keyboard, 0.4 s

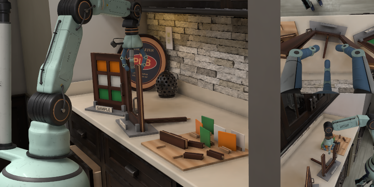R -47 341 2049, -1 100 -1, 10 1 99, 50, tips 0 -32 147, 29 17 146, -29 17 146. Base. Camera 615, -1 22 98, 100 5 0

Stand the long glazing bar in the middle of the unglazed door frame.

> d13 f7 w5 q16 x8 thumb 0 4 -1 index -4 -2 -1 middle 4 -2 -1
